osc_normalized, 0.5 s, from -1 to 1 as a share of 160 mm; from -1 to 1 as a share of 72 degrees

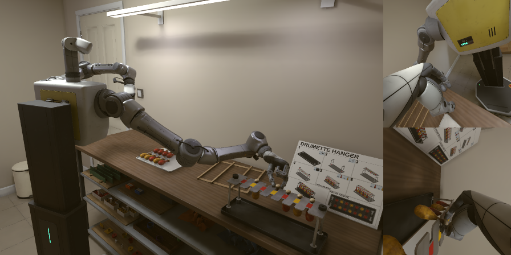R 196 -951 175, -78 -9 -62, 11 -99 0, 7, tips 16 34 134, 17 66 135, 7 49 68, -12 47 60. L 373 -67 388, 0 0 -100, 79 61 0, 35, tips 14 -25 134, 25 -77 136, 7 -76 135, -11 -44 71. Base. Camera -832 -964 691, 89 36 -27, 38 -92 2

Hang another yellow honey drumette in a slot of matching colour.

[-0.010, 0.004, -0.006, 0.000, 0.000, 0.000, 0.82, -0.007, -0.063, 0.016, -0.007, 0.052, 0.014, 0.000, 0.000, 0.000, 0.000, 0.000, 0.000, 0.002, 0.000, -0.001, 0.000, 0.000, 0.000, 0.33, 0.000, 0.000, 0.000, 0.000, 0.000, 0.000, 0.000, 0.000, 0.000, 0.000, 0.000, 0.000, 0.000, 0.000, 0.000]
